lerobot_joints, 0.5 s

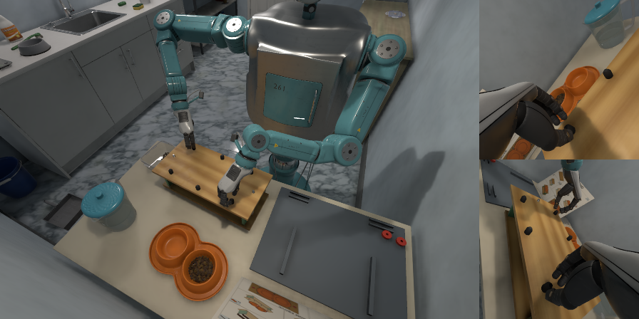R joints 65 94 -88 132 63 -30 12, 352 -320 163, 2 1 -100, 81 58 2, 18, tips 14 30 125, 20 65 126, 4 60 125. L joints 52 -1 -57 87 12 -85 44, 514 -66 164, 1 0 -100, -96 28 -1, 19, tips 15 -29 124, 21 -62 126, 3 -64 125. Torso joints 336. Base. Camera 836 135 787, -58 -29 -76, -42 91 -3
{"right_j1.pos": 64.7, "right_j2.pos": 93.8, "right_j3.pos": -87.9, "right_j4.pos": 131.8, "right_j5.pos": 62.9, "right_j6.pos": -29.7, "right_j7.pos": 12.0, "right_grip.pos": 19, "right_thumb_x.pos": 14.2, "right_thumb_y.pos": 29.6, "right_thumb_z.pos": 124.6, "right_index_x.pos": 19.6, "right_index_y.pos": 65.1, "right_index_z.pos": 125.7, "right_middle_x.pos": 3.5, "right_middle_y.pos": 60.2, "right_middle_z.pos": 124.9, "left_j1.pos": 51.9, "left_j2.pos": -1.0, "left_j3.pos": -57.3, "left_j4.pos": 87.2, "left_j5.pos": 12.5, "left_j6.pos": -85.0, "left_j7.pos": 44.2, "left_grip.pos": 19, "left_thumb_x.pos": 15.3, "left_thumb_y.pos": -29.4, "left_thumb_z.pos": 124.2, "left_index_x.pos": 21.4, "left_index_y.pos": -62.3, "left_index_z.pos": 125.5, "left_middle_x.pos": 3.3, "left_middle_y.pos": -63.7, "left_middle_z.pos": 125.3, "t1.pos": 336.1, "forward.pos": 0.0, "left.pos": 0.0, "turn_left.pos": 0.0}

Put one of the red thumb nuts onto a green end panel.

{"right_j1.pos": 66.8, "right_j2.pos": 96.5, "right_j3.pos": -83.9, "right_j4.pos": 134.5, "right_j5.pos": 70.0, "right_j6.pos": -33.8, "right_j7.pos": 8.7, "right_grip.pos": 46, "right_thumb_x.pos": 15.2, "right_thumb_y.pos": 17.6, "right_thumb_z.pos": 124.6, "right_index_x.pos": 20.6, "right_index_y.pos": 77.1, "right_index_z.pos": 125.7, "right_middle_x.pos": 4.5, "right_middle_y.pos": 76.7, "right_middle_z.pos": 125.5, "left_j1.pos": 54.2, "left_j2.pos": -1.8, "left_j3.pos": -55.6, "left_j4.pos": 89.4, "left_j5.pos": 14.0, "left_j6.pos": -89.4, "left_j7.pos": 43.4, "left_grip.pos": 46, "left_thumb_x.pos": 15.3, "left_thumb_y.pos": -17.8, "left_thumb_z.pos": 124.2, "left_index_x.pos": 21.4, "left_index_y.pos": -76.3, "left_index_z.pos": 125.5, "left_middle_x.pos": 4.3, "left_middle_y.pos": -76.7, "left_middle_z.pos": 125.3, "t1.pos": 336.1, "forward.pos": 0.0, "left.pos": 0.0, "turn_left.pos": 0.0}
